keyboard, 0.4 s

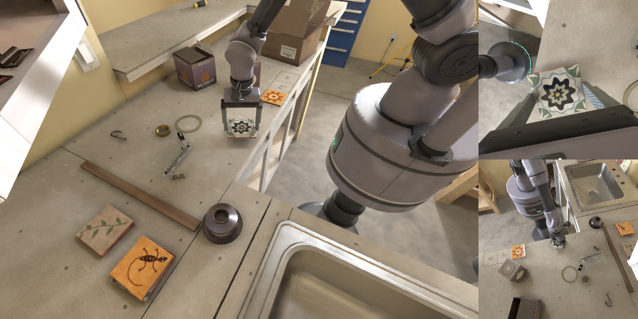R 8 498 584, 0 100 0, -100 0 -2, 101. Camera 1472, 0 76 65, 100 0 0

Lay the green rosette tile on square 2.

> d9 r2 w13 e1 x10
